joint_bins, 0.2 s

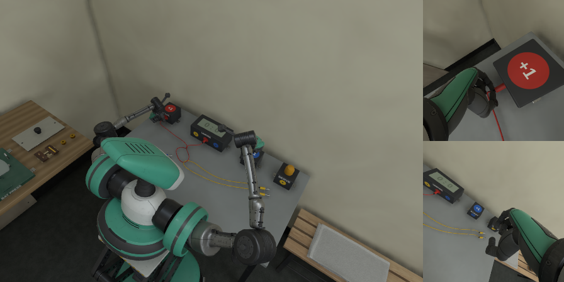R joints 18 128 37 111 119 -77 40, 436 -238 407, 0 0 -100, 100 0 0, 12, tips 17 28 106, 18 66 108, 6 44 74, -10 40 66, -21 39 60. L joints 83 56 -67 74 58 -85 109, 639 419 33, 21 -35 -91, -6 -94 35, 0, tips 16 -41 106, 19 -55 108, 7 -45 63, -10 -43 56, -22 -42 51. Torso joints 163. Base. Camera -224 -430 1230, 58 32 -75, 55 -83 7

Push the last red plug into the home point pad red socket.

128 128 128 128 128 128 128 32 128 128 128 128 128 128 128 128 128 128 128 128 128 128 128 129 128 128 127 128 128 127 0 126 149 140 124 108 139 128 129 132 128 131 135 128 129 133 128 128 128 128
